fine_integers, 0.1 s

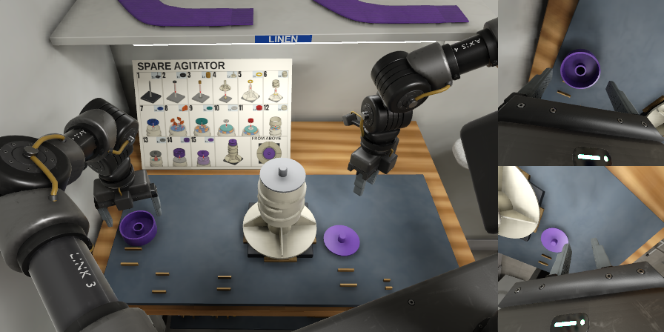R 491 -209 132, 0 0 -100, 41 -91 0, 38. L 633 307 80, -1 -1 -100, -9 -100 1, 101. Base. Camera 27 221 814, 65 -22 -73, -34 -94 -2
49098,-20945,13218,-30707,-6638,28,3767,63327,30664,7990,31324,-1425,-149,10150,0,0,0

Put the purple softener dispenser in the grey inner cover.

49060,-20997,13232,-30702,-6637,29,3767,63450,30743,6768,31387,-1490,-46,10150,14,0,0
